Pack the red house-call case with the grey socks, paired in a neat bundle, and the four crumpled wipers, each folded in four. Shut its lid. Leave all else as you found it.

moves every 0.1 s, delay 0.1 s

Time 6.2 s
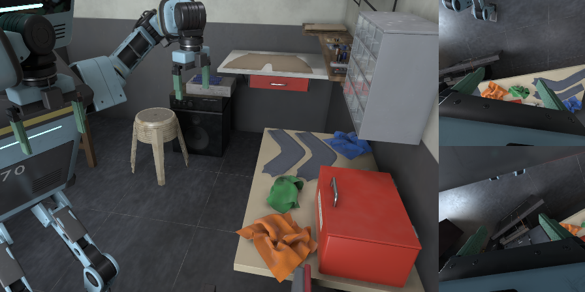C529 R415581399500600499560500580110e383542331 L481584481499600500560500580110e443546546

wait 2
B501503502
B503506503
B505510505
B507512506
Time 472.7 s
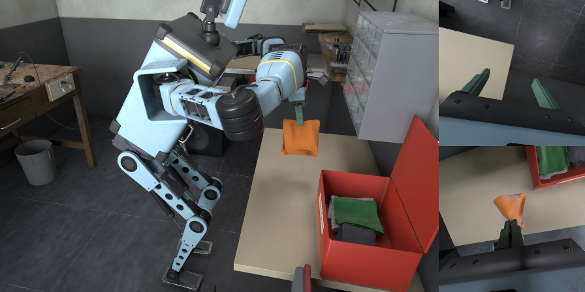C529 R566608478523597499479504402003e510574418 L565634595505600499522500597090e549587671

R500487464
R501488464499500500500
R504489465
R506491466
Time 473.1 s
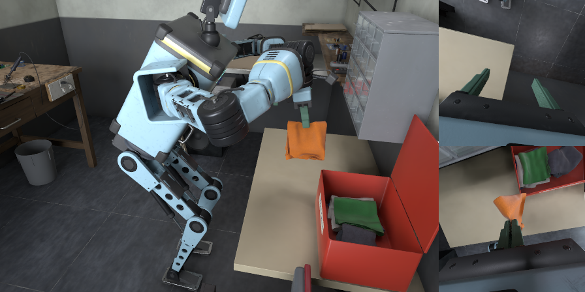C529 R566603463523597499479504402003e501574413 L565633595505600499522500597090e549587671

R510494465500501499500
R514496465
R515497465499500499500
R515497466
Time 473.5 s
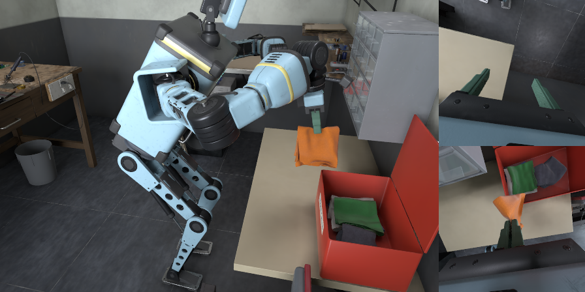C529 R571601448524597498479504402003e497575411 L565634595505600499522500597090e549587671

R515498466500500499500e497498499
R515498466e497498499
R515497465e499498500
R516498466499500499500
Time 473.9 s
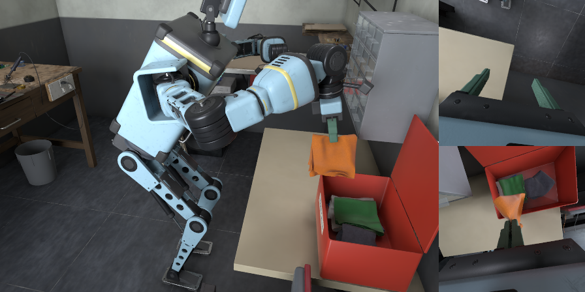C529 R578600433524597499479504402003e497575411 L565634595505600499522500597090e549587671

R521499470
R525503474
R528505475498500500500
R528507477
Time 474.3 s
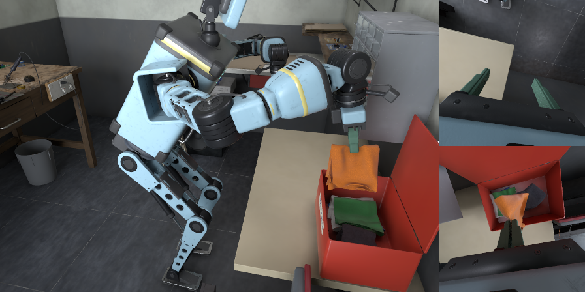C529 R588600420525597498479503402003e503574414 L565633595505600499522500597090e549587671

R523515482498501500500
R517525488498501501500
R511532494
R507534498
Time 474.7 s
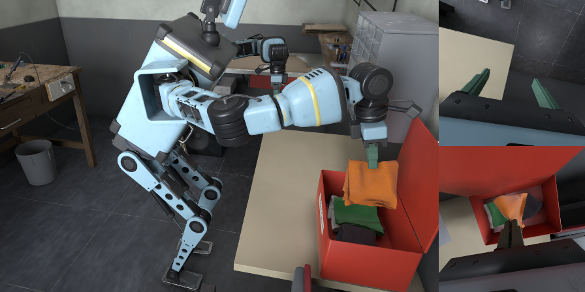C529 R595610414523597495478501402003e509577417 L565634595505600499522500597090e549587671

R502528499
R500519500500500500500
R500510501
hold
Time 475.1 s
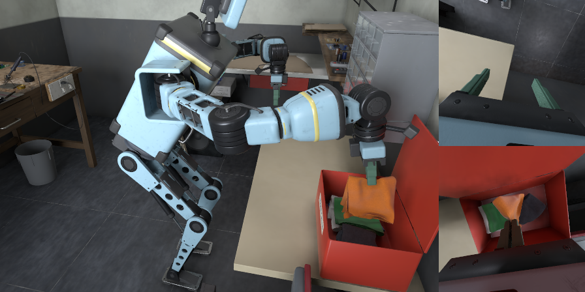C529 R596619414523597495478500402003e508581416 L565633595505600499522500597090e549587671

hold
hold
hold
hold
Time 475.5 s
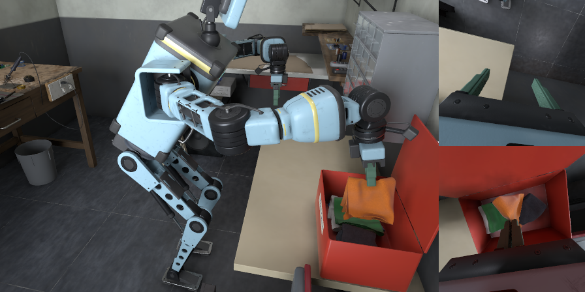C529 R596619414523597495478500402003e508581416 L565633595505600499522500597090e549587671

hold
hold
hold
hold
